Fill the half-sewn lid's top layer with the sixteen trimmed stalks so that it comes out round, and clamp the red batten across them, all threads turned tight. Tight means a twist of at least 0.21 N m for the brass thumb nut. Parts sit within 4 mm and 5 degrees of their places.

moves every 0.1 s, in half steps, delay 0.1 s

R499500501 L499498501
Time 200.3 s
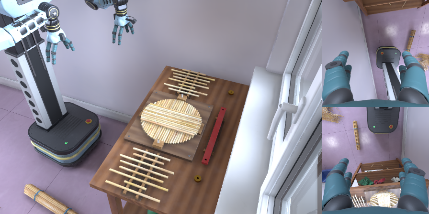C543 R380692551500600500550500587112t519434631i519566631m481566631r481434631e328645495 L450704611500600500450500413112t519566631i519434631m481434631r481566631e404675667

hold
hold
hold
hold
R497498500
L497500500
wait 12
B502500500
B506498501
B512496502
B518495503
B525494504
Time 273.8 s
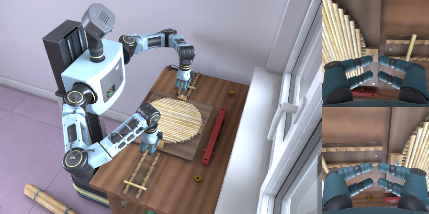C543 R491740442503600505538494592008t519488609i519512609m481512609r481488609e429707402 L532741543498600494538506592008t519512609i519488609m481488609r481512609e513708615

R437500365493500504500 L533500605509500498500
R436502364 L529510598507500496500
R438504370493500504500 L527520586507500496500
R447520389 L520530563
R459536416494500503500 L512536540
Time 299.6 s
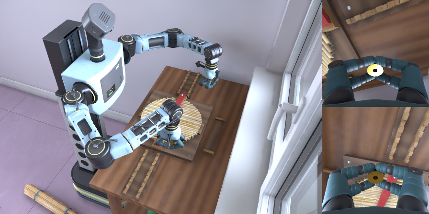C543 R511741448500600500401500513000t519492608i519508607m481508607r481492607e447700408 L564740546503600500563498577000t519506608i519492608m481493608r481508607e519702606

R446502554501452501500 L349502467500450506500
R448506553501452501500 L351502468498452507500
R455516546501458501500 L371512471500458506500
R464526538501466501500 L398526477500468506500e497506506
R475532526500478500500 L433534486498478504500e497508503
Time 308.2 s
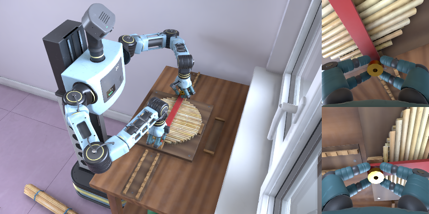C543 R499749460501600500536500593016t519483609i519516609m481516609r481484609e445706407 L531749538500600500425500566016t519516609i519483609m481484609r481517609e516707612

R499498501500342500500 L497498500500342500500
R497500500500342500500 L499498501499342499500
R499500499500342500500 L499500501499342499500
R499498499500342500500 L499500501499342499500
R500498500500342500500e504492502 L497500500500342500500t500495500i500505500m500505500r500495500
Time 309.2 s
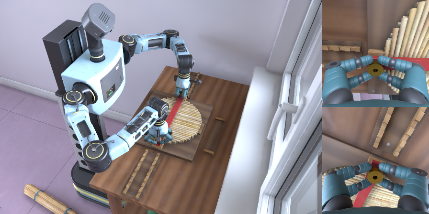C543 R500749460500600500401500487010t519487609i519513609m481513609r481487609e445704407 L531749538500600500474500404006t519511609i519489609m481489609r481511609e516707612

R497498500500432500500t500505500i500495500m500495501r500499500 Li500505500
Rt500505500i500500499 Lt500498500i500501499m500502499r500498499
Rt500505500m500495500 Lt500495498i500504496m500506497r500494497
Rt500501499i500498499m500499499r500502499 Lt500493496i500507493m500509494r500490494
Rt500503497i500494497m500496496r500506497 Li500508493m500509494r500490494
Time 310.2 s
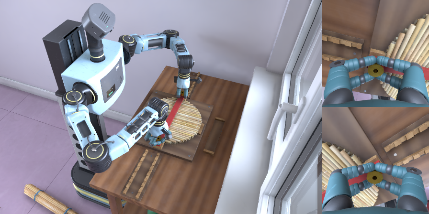C543 R500749460500600500419500441000t519493609i519507608m481507608r481490608e445704407 L531749538500600500485500401000t519509608i519494608m481492607r481508608e516708612

R499498501500592500500 L497498500500590500500
R499498501499622499500 L497498500500622500500
R499498501499642499500i500494496m500493495r500506496e504500502 L497498500500642500500
R497498500499650499500t500505496i500493495m500492494r500507495 L499498501500650500500e501494499
R497498500500652500500t500506496i500492494r500508494 L499498501499654499500
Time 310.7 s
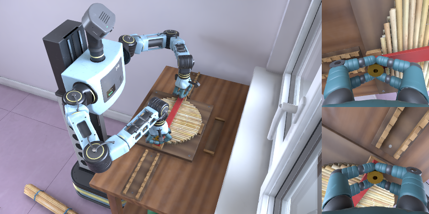C543 R500749460500600500400500494000t519493609i519507608m481508609r481490608e445705407 L531749538500600500435500424000t519508608i519494608m481492608r481508608e516708612

R497498500501654499500m500491493 L499498501499654499500
R497498500501654499500i500492494 L497498500499656499500
R497498500500656500500r500508494 L499498501500654500500
R499498499500656500500 L499498501500654500500
R499498499500654500500 L499498501500654500500e501494499
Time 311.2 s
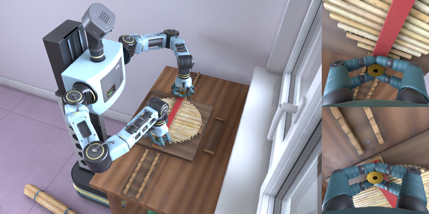C543 R500749460501600500441501581000t519494608i519506608m481507608r481491608e445705407 L531749538500600500401500514000t519508608i519494608m481493608r481508608e516707612

R497498500501654499500 L499496501500654500500
R497498500501654499500e501500501 L499496501500654500500
R497498500501654499500 L499498501500654500500
R497498500501656499500 L499498501500656500500
R497498500501656499500 L499498501500656500500
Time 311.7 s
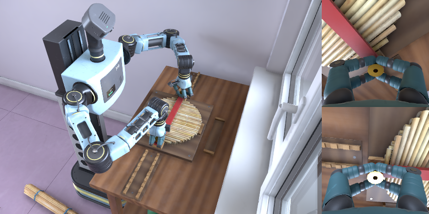C543 R500749460500600500537500593000t519494608i519506608m481507608r481491608e445706408 L531749538500600500459500591000t519508608i519494608m481493608r481508608e516707612

R497498500500656500500 L499496501500654500500
R497498500500654500500e500500500 L499496501500654500500e501492501
R497498500500654500500 L499496501500654500500
R497496500500654497500 L500496503500654500500
R497496500500654497500 L499498501500654500500
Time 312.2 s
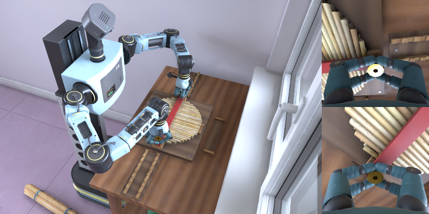C543 R500749460500600500598500518000t519494608i519506608m481507608r481491608e445706408 L531749538500600500556500583000t519508608i519494608m481492608r481508608e516706612

R497498500500654497500 L499498501500654500500
R497498500501654499500e501500501 L499498501499654499500
R497498500501654499500 L500496500499654499500
R497496500501656499500 L500496500500654500500
R497496500500656500500 L500496500500656500500e501496499
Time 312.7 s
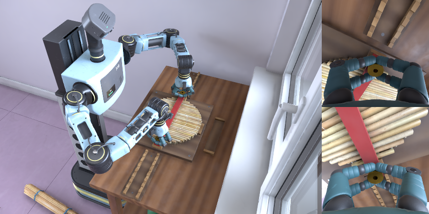C543 R500750460500600500567500426000t519494608i519506608m481507608r481491608e445707408 L531750538500600500600500497000t519508608i519494608m481492608r481508608e516706612

R497496500500656500500t500504497i500493495m500493495r500506496 L500496500500656500500t500498499i500504497m500504498r500496498
R497498500500654500500t500499499i500500498m500500498r500501498 L500496500500656500500t500501500i500501500m500500499r500500499
R497498500500606500500t500493500i500507500m500507500r500495500 L499498501500606500500t500502500i500498500m500498500r500502500
R497498500500518500500t500491501i500509501m500509501r500493501 L499498501500518500500t500504499i500496499m500496499r500504499
R497498500500434500500t500491501i500510501m500509501r500494501 L499498501500434500500t500507499i500492499m500494499r500506499e500496503
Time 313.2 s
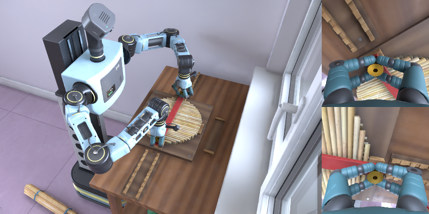C543 R500749460500600500476500403001t519491608i519508608m481509608r481489608e445708408 L531749538500600500553500415001t519509608i519492609m481491609r481510609e516706612

R497498500500378500500t500494501i500507501m500507501r500495501 L500498500500378500500t500507500i500491499m500493500r500507500
R499498501500354500500i500503500m500502500r500498500e501492499 L500498500500354500500t500505501i500492500m500493501r500507501
R499498501500346500500t500501500i500500501 L499500499500346500500t500501501i500496500m500497501r500503501
R499498501500342500500i500499500r500501500 L497500500500342500500i500500501m500500501r500500501
R497500500500342500500 L497498500500342500500r500499500
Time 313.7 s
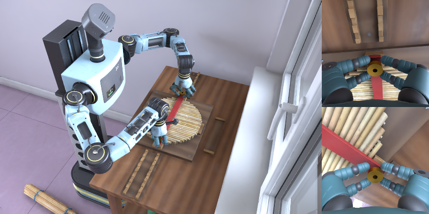C543 R500749460500600500538500408019t519482610i519517609m481517609r481483609e445707408 L531749538500600500593500464018t519517608i519482608m481483609r481517609e516706612

R497500500500342500500 L497498500500342500500e500498500
R497500500500342500500 L497498500500342500500r500499500
R499498501500342500500 L497500500500342500500
R499498501500342500500 L499500501500342500500
R500498500500342500500e503490500 L499500501500342500500
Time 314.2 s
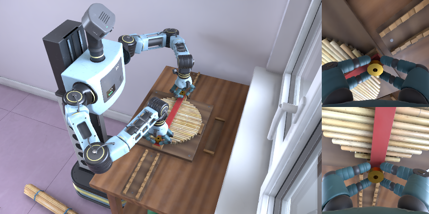C543 R499749460500600500599500486016t519484609i519516609m481517609r481484609e445707408 L531749538500600500579500561016t519516609i519484609m481484609r481516609e516706612

R499500499499342501500 L499498501500342500500e502500496
R499500499499342501500 L497498500500342500500
R497498500499342501500 L497498500500342500500
R499498501500342500500 L497500500500342500500
R499498501500342500500 L499500501500342500500
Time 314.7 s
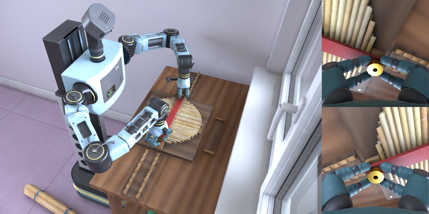C543 R500749460500600499563500578016t519484609i519516609m481517609r481484609e445705407 L531749538500600500487500599016t519516609i519484609m481484609r481516609e516706612

R499500501500342500500 L500498500500342500500e502500496
R497500500500342500500 L500498500500342500500
R497500500499342501500 L497498500500342500500
R497498500499342501500 L497500500500342500500
R497498500499342501500 L497500500499340499500
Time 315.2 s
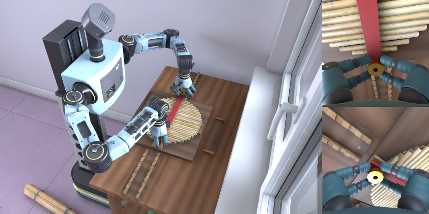C543 R500749460500600500465500594016t519484609i519516609m481517609r481484609e445705407 L531749538500600500408500540016t519516609i519484609m481484609r481516609e516707612

R499498501500342500500e501492499 L499498501499340499500e499500501
R499500501500342500500 L499498501499342499500
R499500501500342500500 L499498501500342500500
R499498499500342500500t500505500i500495500m500495500r500505500 L499498501500342500500t500495500i500505500m500505500r500495500
R499500499500340500500 L497500500500342500500
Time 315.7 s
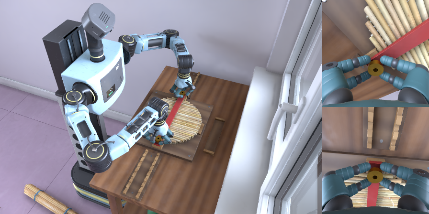C543 R500749460500600500402500518016t519484609i519516609m481517609r481484609e445705407 L531749538500600500419500441016t519516609i519484609m481484609r481516609e516707612

R499498499500366500500t500505500i500495500m500495500r500505500 L499500499500366500500i500505500m500505500r500495500e501500499
R497500500500410500500t500505500i500495500m500495500r500505500 L497500500500410500500t500495500i500505500m500505500r500495500
Rt500501500i500495500m500499500r500500499 Lt500501500i500501500m500505500r500495500
Rt500499500i500495500m500501500r500499500 Lt500499499i500503498m500503498r500497498
Ri500495500 Lt500497497i500506495m500506495r500495495
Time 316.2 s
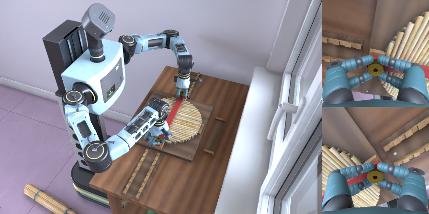C543 R500749460500600500418500443003t519491610i519510609m481510609r481489610e445705407 L531749538500600500484500401005t519511609i519489610m481490610r481510610e516708612

Rt500502498i500498498m500497498r500503498 Lt500495496i500508494m500507494r500494494
Rt500505497i500496496m500493496r500507496 L500498500t500496498i500506496m500505496r500495496
R499498501499508499500t500507496i500493493m500490494r500511493 L500496500500508500500t500496498i500506496m500505496r500494496
R499498501499522499500t500507496i500492493m500491494 L500496500500524500500
R499498501499554499500t500505497i500493495m500494496r500507495e499496499 L500496500500554500500t500496498i500507496m500506496r500493496
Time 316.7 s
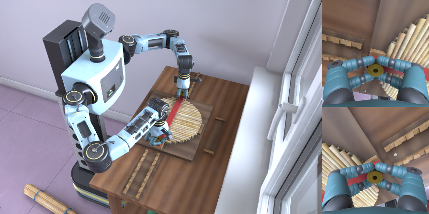C543 R500749460500600500419500442000t519492608i519507609m481509608r481490608e445705407 L531750538500600500486500401002t519509608i519491608m481492608r481508608e516708612

R499496501500592500500t500503498i500495496m500495497r500505497 L500496500500592500500t500495498i500508495m500507495r500492495
R497496500501622499500t500503498 L499496501500622500500
R497498500501642499500r500506496 L499496501500642500500t500495497i500508494m500508494r500492494
R497498500500650500500t500504497i500494495m500493495r500507495e499502499 L499496501500652500500m500508495
R497498500500654500500t500505496i500493494r500508494 L499496501500654500500i500508495r500492495
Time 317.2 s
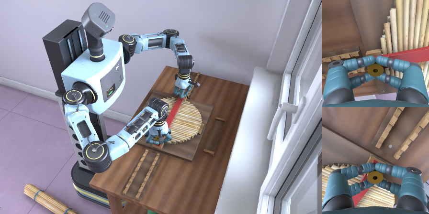C543 R500749460500600500400500494000t519492608i519507608m481508608r481491608e445705407 L531750538500600500435500424000t519508608i519493608m481493607r481507608e516707612

R497498500500654500500m500492494 L499496501500654500500
R497496500500654500500 L499496501500654500500
R497496500500654500500e504496502 L499496501500654500500
R497496500500654500500 L499496501500656500500e501494501
R497496500500654500500 L499496501500656500500
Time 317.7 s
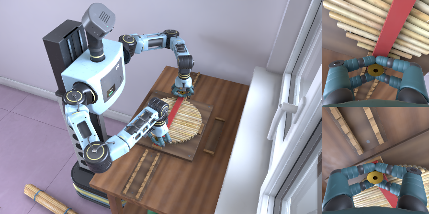C543 R500750460500600500441500581000t519492608i519507608m481508608r481492608e445706407 L531750538500600500401500514000t519508608i519493608m481494608r481506608e516707612

R497496500501654499500 L499496501500656500500
R497496500500656497500 L499496501500654500500
R499496499499656499500 L499496501500654500500
R497496500500656500500 L499496501500654500500
R497496500501654499500 L499496501500654500500e500494503
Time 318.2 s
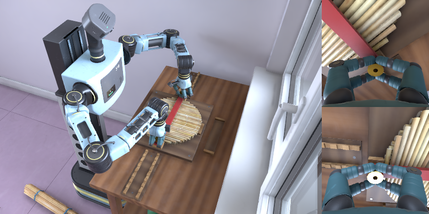C543 R500750460500600499537500593000t519493608i519507608m481508608r481492608e445706407 L531750538500600500459500591000t519508608i519493608m481494608r481506608e516707612

R497496500501654499500 L499496501500654500500
R497496500501654499500 L499496501500654500500
R497496500501654499500e501498501 L499496501500654500500
R497496500501654499500 L499496501500654500500
R497496500501654499500 L499496501500656500500
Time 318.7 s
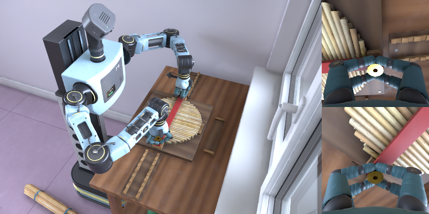C543 R500750460500600500598500518000t519493608i519507608m481508608r481492608e445707408 L531750538500600500556500583000t519508608i519493608m481494608r481506608e516706612

R497496500501654499500 L499496501500656500500
R497496500500656500500 L499496501500656500500e501494499
R497496500500656500500 L499496501500654500500
R497496500499656499500 L499496501500654500500
R497496500499654499500e499502499 L499496501500654500500
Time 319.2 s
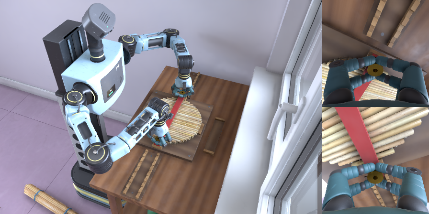C543 R500750460500600500567500426000t519493608i519507608m481508608r481492608e445707408 L531750538500600500600500496000t519507607i519493608m481494608r481506608e516706612

R497496500500654497500t500504497i500494495m500494495r500506495 L499496501500654500500i500507495m500506495r500494495
R497496500500654497500t500499499i500500498m500499498r500501498 L499496501499654499500t500501499i500501498m500500498r500500498
R497496500501606499500t500493500i500507500m500505500r500494500 L499496501499606499500t500507501i500494500m500492500r500507500
R497496500500518500500t500492501i500509501m500507501r500493501 L499496501499520499500t500508501i500491501m500490501r500510501
R497496500500434500500t500493501i500509501m500507501r500493501 L500496500500434500500t500508501i500491501m500490501r500509501e501498499
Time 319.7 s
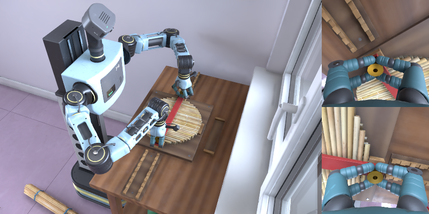C543 R500750460500600500476500403002t519490608i519508608m481510608r481490608e445708408 L531750538500600500553500415002t519510608i519491608m481492608r481508608e516706612

R499498501500378500500i500507501r500494501 L499498501500378500500i500493501m500492501r500508501
R499500501500354500500i500503500r500498500e503490500 L500500500500354500500t500501500i500497500m500497500r500503500
R499500501500346500500t500500501i500500501 L497500500500346500500t500499500i500500499m500501500
R497498500500344500500t500501500i500499500m500499500 L497498500500344500500i500501500m500502500r500499500e501500499
R497498500500342500500m500499500r500501500 L497498500500342500500
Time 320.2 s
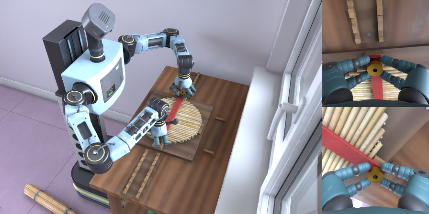C543 R500749460500600500539500408018t519483609i519517609m481517609r481483609e445707408 L531749538500600500593500463018t519517609i519483609m481482609r481517609e516706612

R497498500500342500500 L499498501500342500500r500499500
R497500500500342500500 L500500500500342500500
R499500499499342501500 L500500500500342500500
R500500500499342501500e503494500 L497498500500342500500e500500500
R500498500499342501500 L497498500500342500500
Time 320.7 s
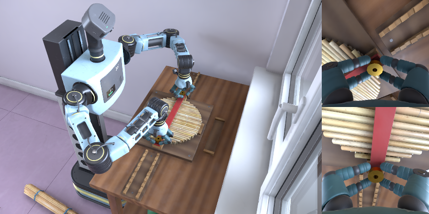C543 R499749460500600500599500486016t519484609i519517609m481516609r481484609e445707408 L531749538500600500579500561016t519516609i519484609m481484609r481517609e516706612

R499498501500342500500 L497498500500342500500
R499498501500342500500 L499498501499342499500
R497500500500342500500 L499498501499342499500
R497500500500342500500e500494500 L499498501499342499500e500500500
R497500500500342500500 L499500501500340500500
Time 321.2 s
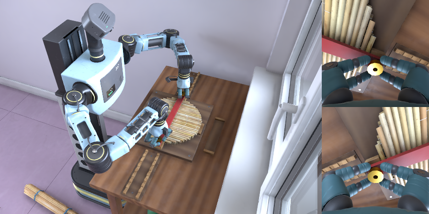C543 R500749460500600500563500578016t519484609i519517609m481516609r481484609e445706408 L531749538500600500488500599016t519516609i519484609m481484609r481517609e516707612

R499498501499342501500 L497500500499340501500
R499498501499342501500 L497500500499342501500
R499498501499340501500 L497498500500342500500
R497498500500342500500e500494500 L499498501500342500500e501496499
R497500500500342500500 L500498500500342500500
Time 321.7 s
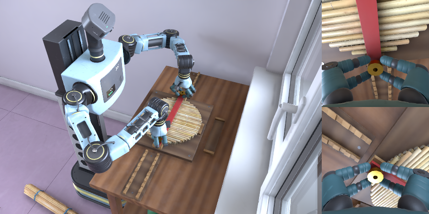C543 R500749460500600500465500594016t519484609i519517609m481516609r481484609e445705408 L531749538500600500408500540016t519516609i519484609m481484609r481517609e516707612

R497500500500342500500 L500498500499342499500
R499498499500342500500 L497500500500342500500
R500498500500342500500 L497500500500342500500
R500498500500342500500t500505500i500495500m500495500r500505500e499496499 L497500500500342500500t500495500i500505500m500505500r500495500
R499500501500342500500 L497498500500342500500
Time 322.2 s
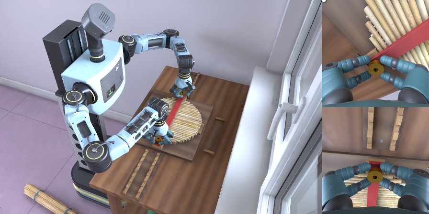C543 R500749460500600500402500518016t519484609i519517609m481516609r481484609e445705407 L531749538500600500419500442016t519516609i519484609m481484609r481516609e516707612

R497500500499366499500t500505500i500495500m500495500r500505500 L499498501500366500500t500495500i500505500m500505500
R497500500499410499500t500505500i500495500m500495500r500505500 L499498501500410500500t500495500i500505500m500505500
Rt500505500i500495500m500501500r500505500 Lt500501500i500505500m500500499r500501500
R497500500500482500500t500505500i500499500r500500499 Li500505500m500499500
R497500500t500501499i500499499m500499499r500501499 Lt500499499i500501499m500502499r500499499
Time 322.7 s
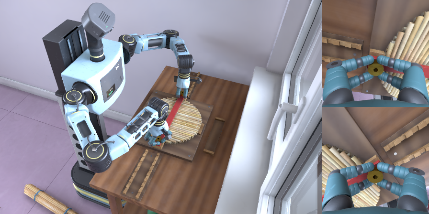C543 R500749460501600500418500443003t519491610i519510610m481510609r481489610e445704407 L531749538500600500484500401004t519510609i519490609m481490609r481512609e515708612

Rt500502497i500495496m500494497r500505496 Lt500495498i500504496m500506497r500494497
Rt500504496i500491494m500491495r500509495 Lt500492496i500507494m500510494r500491495
R497498500500508500500t500505496i500491494m500491495r500509494 L499498499501508499500t500495497i500505495m500507495r500493496
R497498500500524500500 L497498500501524499500t500496498i500505497
R497498500500554500500 L497498500500554500500m500506497
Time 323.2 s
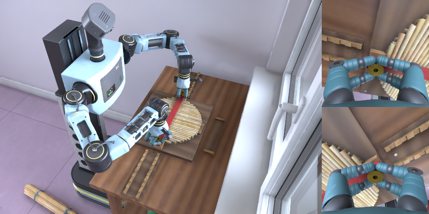C543 R500750460500600500419500441000t519492608i519508608m481508608r481491609e445705407 L531750538500600500485500401000t519508608i519493608m481492608r481510608e515708612

R497498500500592500500e499498499 L497498500500590500500t500496498i500505496m500506496r500494496
R497498500501622499500 L497498500500622500500
R497498500500642497500 L497498500500642500500i500506496
R497498500499650499500i500493494m500493495r500508494 L497498500500650500500t500496497i500507495m500507495r500493495
R497498500500652500500e504498502 L497498500500652500500t500495496m500508494r500492494
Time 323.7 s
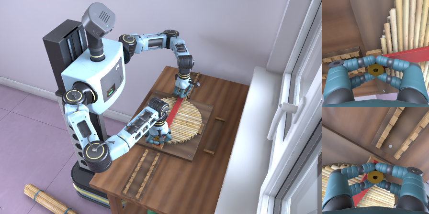C543 R500750460500600500400500494000t519493608i519508608m481508608r481492608e445705407 L531750538500600500435500424000t519508608i519493608m481492608r481510608e516708612

R497498500500654500500t500505496 L497498500500654500500e503494497
R497496500501654499500 L497498500500654500500
R497496500501654499500 L497496500500654500500t500496497r500493495
R497496500501654499500 L497496500500654500500
R497496500500654500500 L497498500500654500500
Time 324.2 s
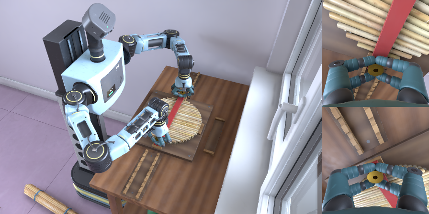C543 R500750460500600500441500581000t519493608i519508608m481508608r481492608e445705407 L531750538500600500401500514000t519507608i519493608m481493608r481509608e516707612

R497496500500656500500 L499498501500654500500
R497496500500656500500 L499496501500654500500e501492499
R497496500501656499500 L499496501500654500500
R497496500501654499500e501498501 L499496501500654500500
R497496500501654499500 L499496501500656500500
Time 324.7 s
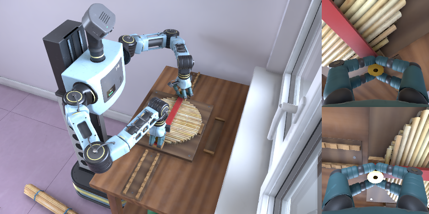C543 R500750460500600500538500593000t519493608i519508608m481508608r481492608e445706408 L531750538500600500459500591000t519507608i519493608m481493608r481509608e516707612

R497496500500654500500 L499496501500656500500
R497496500500654500500 L499496501500654500500
R497496500500654500500 L499496501500654500500
R497496500500654497500 L499496501500654500500
R497496500500656497500e500500500 L500496500500654500500e501494499
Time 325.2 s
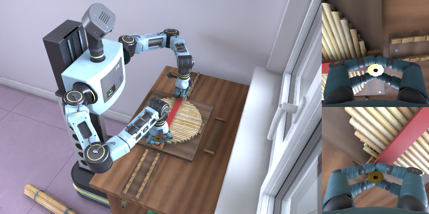C543 R500750460500600500598500518000t519493608i519508608m481508608r481492608e445707408 L531750538500600500555500583000t519507608i519493608m481493608r481509608e516706612

R497496500500656497500 L500496500500654500500
R497496500501656499500 L500496500500654500500
R497496500501654499500 L500496500500654500500
R497496500501654499500 L500496500500654500500
R497496500500654500500 L500496500500654500500
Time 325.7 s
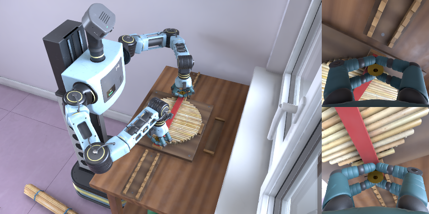C543 R500750460500600500567500426000t519493608i519508608m481508608r481492608e445707408 L531750538500600500600500497000t519507608i519493608m481493608r481509608e516706612

R497496500500654500500t500503497i500494495m500494495r500506495e501500501 L499496499500654500500t500497497i500506495m500506495r500494495e503492500
R497496500499654499500t500498499i500500498m500500498r500500498 L499496499499654499500t500502499i500500498m500500498r500499498
Rt500493501i500506500m500506500r500494500 L499496499499606499500t500507501i500493501m500494501r500505501
R497496500500524497500t500492501i500508501m500508501r500492501 L499496499499520499500t500508501i500491501m500492501r500507501
R497496500501440499500t500493501i500508501m500508501r500492501 L497496500500436500500t500508502i500492501m500492501r500507502
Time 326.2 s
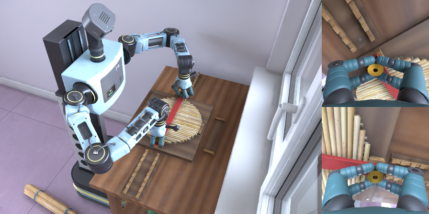C543 R500750460500600499476499403003t519490608i519509608m481509608r481490608e445708408 L531750538500600500554500416003t519510608i519491608m481491608r481511608e516705612

R497498500500386500500t500495501i500507501 L499498501500380500500i500494501m500493501r500504501
R499500501500362500500t500499500i500502500m500502500r500498500 L499500501500354500500t500501500i500498500m500497500
R499500501500354500500e503490500 L500500500500346500500m500500499
R499500501500352500500t500501500m500499500r500501500 L497500500500344500500t500499500i500501500m500501500e502502496
R499498499500352500500i500499500 L497500500500344500500
